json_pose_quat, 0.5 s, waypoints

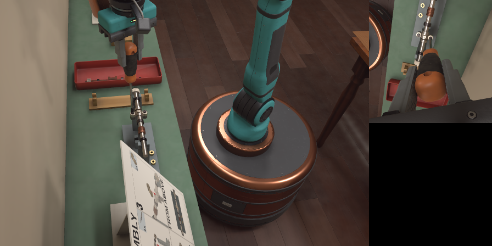R 632 214 1179, 0 0 -100, 95 30 0, 31. Camera 783 827 1684, -29 -59 -75, -93 36 8
{"arm": {"position": [0.632, 0.214, 1.179], "rotation": [0.003, -0.589, -0.808, -0.001], "gripper": 0.031}}

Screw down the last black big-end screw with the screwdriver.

{"arm": {"position": [0.629, 0.212, 1.181], "rotation": [0.000, -0.085, -0.996, 0.001], "gripper": 0.000}}
